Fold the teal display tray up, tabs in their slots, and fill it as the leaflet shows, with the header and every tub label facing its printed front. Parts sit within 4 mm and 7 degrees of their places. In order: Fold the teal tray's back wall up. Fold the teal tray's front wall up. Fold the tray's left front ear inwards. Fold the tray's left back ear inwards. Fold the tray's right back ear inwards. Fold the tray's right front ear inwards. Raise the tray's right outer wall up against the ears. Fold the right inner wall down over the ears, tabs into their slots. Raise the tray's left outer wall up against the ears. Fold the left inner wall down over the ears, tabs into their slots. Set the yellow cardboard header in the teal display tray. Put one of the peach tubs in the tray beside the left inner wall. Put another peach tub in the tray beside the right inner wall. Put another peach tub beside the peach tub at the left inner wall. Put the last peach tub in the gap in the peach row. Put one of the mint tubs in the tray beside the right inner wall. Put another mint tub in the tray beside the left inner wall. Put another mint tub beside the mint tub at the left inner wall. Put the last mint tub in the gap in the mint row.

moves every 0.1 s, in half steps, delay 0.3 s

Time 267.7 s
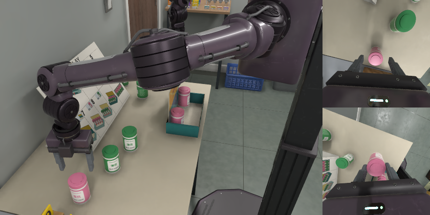C534 R523634540499600501600501506053e582538577 L440648390500600500600500497074e502549362

R533494386499558498500e429480455
R516496383499558498500e413490440
R501500384499558498500e408504431
R491504391500556500500e412512425
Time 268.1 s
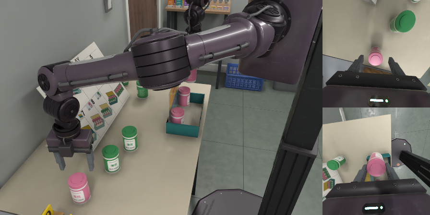C534 R535631518500600500593500463053e574533571 L440648390500600500600500497074e502549362

R483504401498550501500e427496420
R483504419498542501500e445492429
R484504441498532501500e461502443
R490502465498520501500
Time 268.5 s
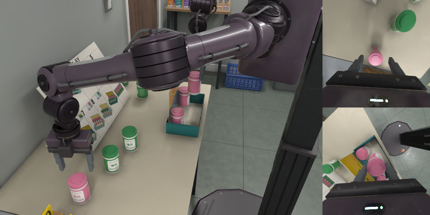C534 R534631494500600501570500428053e556533555 L440648390500600500600500497074e502549362

R497500486
R502498499
hold
R503498501500500500500
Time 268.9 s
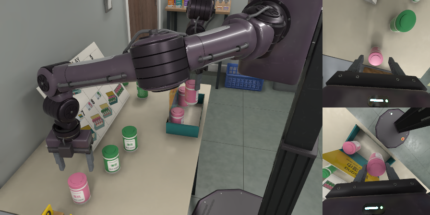C534 R531632482500600500553500415053e550534547 L440648390500600500600500497074e502549362

R501498502 L502508490500502500500
R497500504 L501524475500504500500
R498518505 L503536474500504500500
R502546504 L504542485
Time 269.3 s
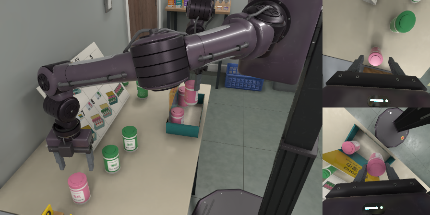C534 R531632482500600500553500415053e550534547 L440648390500600500600500496074e502549362

R501568502 L503534496498500501472
R503578501 L502520504
R504574503e485542483 L504508503
R504560503 L504500500
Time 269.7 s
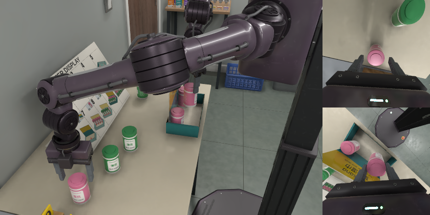C534 R530639483500600500553500415053e548539546 L440656386500600500600500494074e501551363

R503542501
R504524500
R504512500500500500512
R503504501
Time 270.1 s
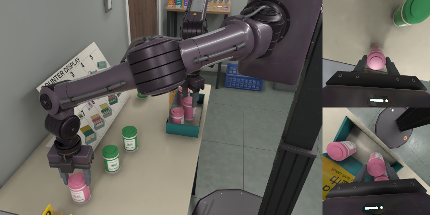C534 R530654483500600500553500415053e546547544 L440658386500600500600500494053e501552363

L503496501500500500504
hold
hold
hold
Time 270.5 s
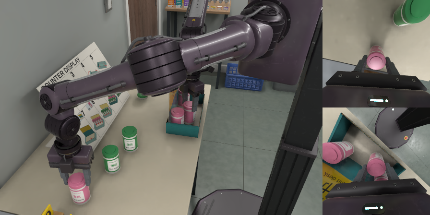C534 R530657483500600500553500415053e545549544 L440658386500600500600500494053e501552363

hold
hold
hold
hold
hold
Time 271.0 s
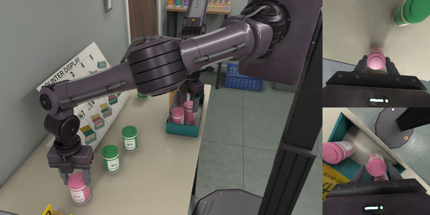C534 R530657483500600500553500415065e545549544 L439658386500600500600500494053e501552363

hold
R499500503
hold
R501498502
hold
L504496500
hold
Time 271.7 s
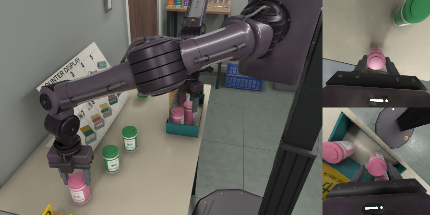C534 R529657483500600500553500415065e546549544 L439658386500600500600500494053e501552363

R503482501
R504460500501500502460
R504464500501474502460
R505484502500438500460e498470487
R504498500500416500500e496468482
R504500500500412500500
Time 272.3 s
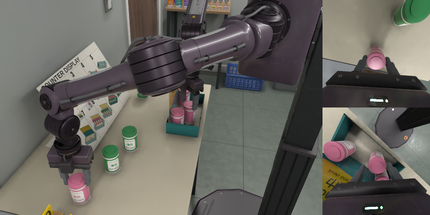C534 R529652483500600500556500417065e546545545 L440658386500600500600500494053e501552363

R506498499500412500465
R507498501500412500500
R507500501500412500500e497472479
R505500502500412500500
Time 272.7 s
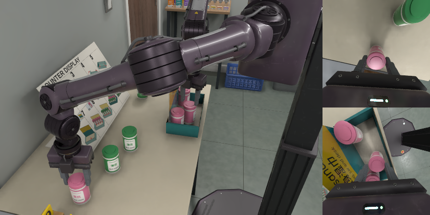C534 R530651483500600500594500465035e546539541 L440658386500600500600500494053e501552363

R504498500500412500500
R504498500498412501500e499474476
R504500500498412501500
R506500499500412500500
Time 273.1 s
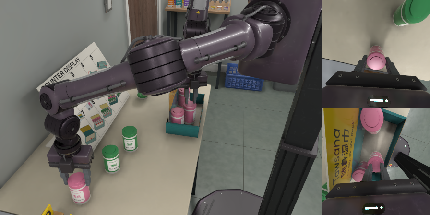C534 R531651483500600501595500531022e545533537 L440658386500600500600500494053e501552363

R507500501500412500500 L503486501
R505498502500414500500e500474473 L503472501
R506504499500438500500 L503454501
R504512500e494512496 L505438502
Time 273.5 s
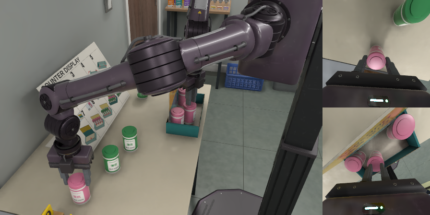C534 R531651483500600500555500583022e545527532 L440658386500600500600500494053e501552363

R503512501498496501500e495520507 L535444516500492500500
Re498512505 L576462536500478500500
R493506504e496516506 L597472548500472500500
R483506506e496520511 L600474553502470499500
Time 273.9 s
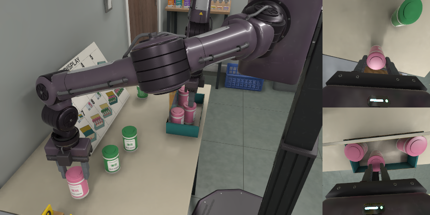C534 R532653483500600500523500597022e545527530 L440648386500600500600500495053e505549359

R473506509 L595474558502470499500
R474506511500500500500 L594476561499470498500
R471506510 L593474566499470498500
R475506508 L590474570501470497500
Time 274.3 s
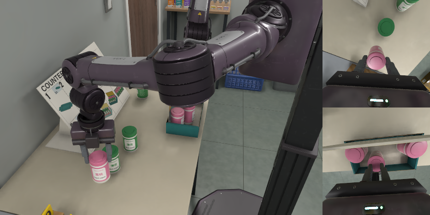C534 R529653483500600500522500597022e545528532 L461642397499600500599501516053e515551350

R479506508 L587476573501470497500
R487506506 L586478576500470500500
R495506504 L584478579500470500500e459478535
L579478584501470497500e447470551
